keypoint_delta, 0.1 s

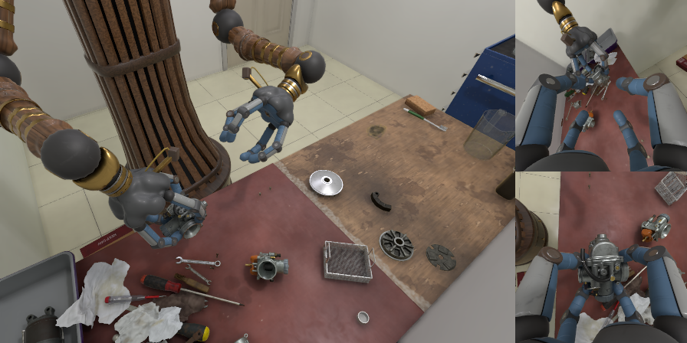R -169 583 370, 43 89 14, -6 18 -98, 59, tips 0 -41 177, 51 2 177, 1 37 177, -27 1 173. L -32 486 524, -64 42 -65, -72 -1 70, 82, tips 0 51 179, 51 0 179, 0 -51 179, -50 0 179. Camera 711, 2 74 67, 100 -3 0

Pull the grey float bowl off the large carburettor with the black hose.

R507478511513484507523489538t500524489i469491488m501468483r516504492 L494500495498500502504500496i500500500m500500500r500500500
